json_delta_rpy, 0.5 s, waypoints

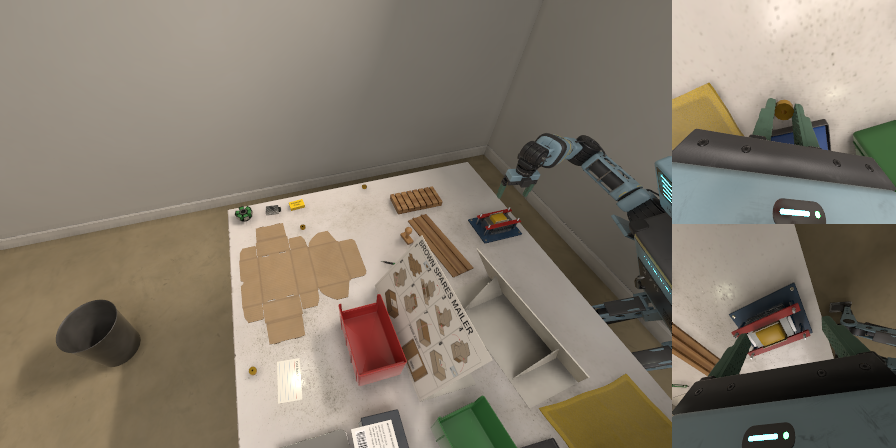R 501 -414 158, 0 0 -100, -99 -11 0, 100. L 580 623 31, 0 0 -100, 97 -22 0, 25. Base. Camera 1155 592 1107, 6 -65 -75, -100 -5 -3

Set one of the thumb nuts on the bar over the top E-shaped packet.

{"right": {"position": {"x": -0.1, "y": -0.2, "z": -0.1}, "rotation": {"roll": 0.0, "pitch": 0.1, "yaw": 0.0}}, "left": {"position": {"x": -33.2, "y": -81.6, "z": 53.8}, "rotation": {"roll": -2.6, "pitch": 4.0, "yaw": -21.3}, "grip": 0.00}, "base": {"forward": 0.1, "left": -0.2, "turn_left": 0.0}}
